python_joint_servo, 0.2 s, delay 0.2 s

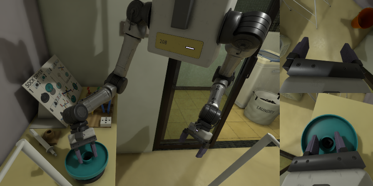R joints 13 9 -13 87 45 -74 123, 516 -116 87, 25 60 -76, 92 -39 0, 46. L joints -46 -6 0 131 7 -56 146, 195 198 69, 48 -12 -87, -42 -90 -11, 94. Torso joints 552. Base. Camera 753 243 645, -72 -44 -53, -56 82 8
right.servo_j([0.222, 0.153, -0.228, 1.522, 0.780, -1.295, 2.152])
right.gripper.move(0.046)
left.servo_j([-0.811, -0.099, 0.006, 2.288, 0.117, -0.982, 2.548])
left.gripper.move(0.094)
torso.move(0.552)
base.move(0.000, 0.000, 0.000)

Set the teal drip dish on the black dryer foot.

right.servo_j([0.222, 0.151, -0.228, 1.510, 0.780, -1.285, 2.144])
right.gripper.move(0.036)
